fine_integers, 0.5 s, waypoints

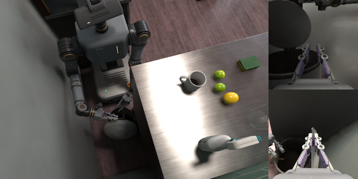R 472 -69 592, 42 84 -34, 85 -23 47, 4. L 374 -41 390, 59 -73 34, -79 -61 5, 21. Camera 664 8 1723, -30 9 -95, 27 96 0
47191,-6937,59210,-15954,-17097,-15640,445,37387,-4090,39005,13470,-5977,18667,2104

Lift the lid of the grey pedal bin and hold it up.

47177,-7091,59099,-15950,-16971,-15669,36,37460,-4176,39015,13469,-5982,18670,2100
